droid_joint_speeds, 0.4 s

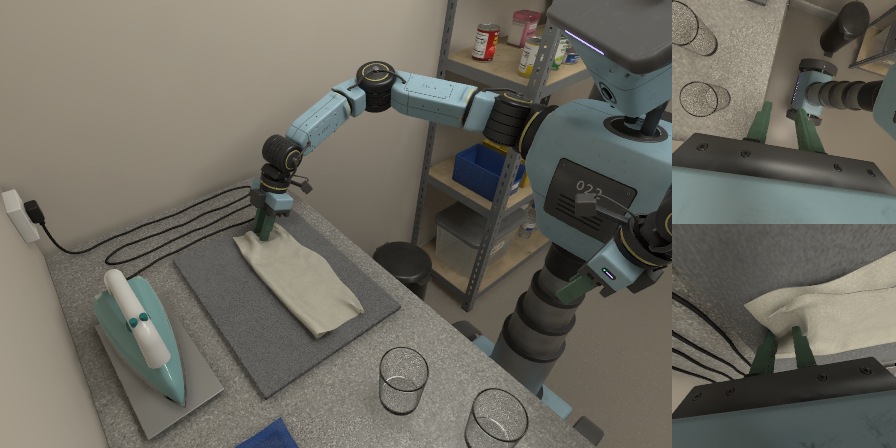R joints 104 68 -120 79 -86 52 11, 534 -511 28, 39 0 -92, 0 100 0, 24. L joints 120 47 -95 127 120 -71 171, 313 97 217, 1 -34 -94, -100 -4 0, 33. Torso joints 286. Camera 860 214 706, -47 -61 -64, -79 61 0

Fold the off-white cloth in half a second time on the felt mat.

[-0.01, -0.01, 0.00, -0.01, 0.01, 0.00, 0.00, 0.87, 0.00, 0.00, 0.00, 0.00, 0.00, 0.00, 0.00, 0.70, 0.000]
